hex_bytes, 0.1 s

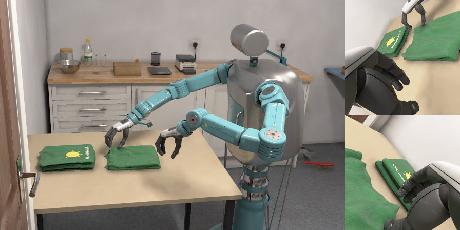R -233 805 1715, -28 94 -21, -75 -35 -56, 42, tips 15 18 124, 21 75 125, 4 75 125. L 17 703 1442, -8 100 4, 87 9 -48, 30, tips 15 -24 124, 21 -69 125, 4 -69 125. Base. Camera 856, 2 35 94, 100 -5 0

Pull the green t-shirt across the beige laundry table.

7F5803840800800800908800800800800800800800800800800800800800800800B02800800800800800800800800800800800800
